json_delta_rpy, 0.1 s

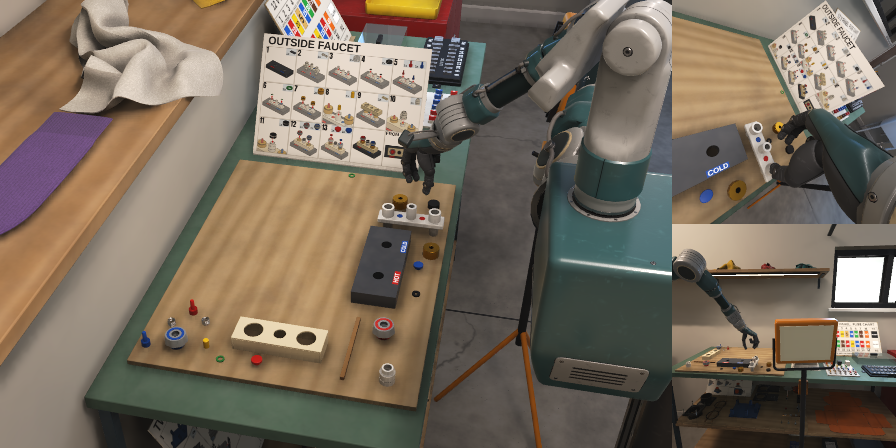R 317 -640 158, -3 3 -100, 61 -79 -4, 38, tips 15 20 124, 24 73 125, 6 73 125, -10 40 66, -22 39 60. Base. Camera 186 818 1152, 17 -78 -60, -98 -21 0

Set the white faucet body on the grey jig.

{"arm": {"position": {"x": 1.7, "y": -2.6, "z": -11.3}, "rotation": {"roll": -0.4, "pitch": -0.2, "yaw": 0.8}}}
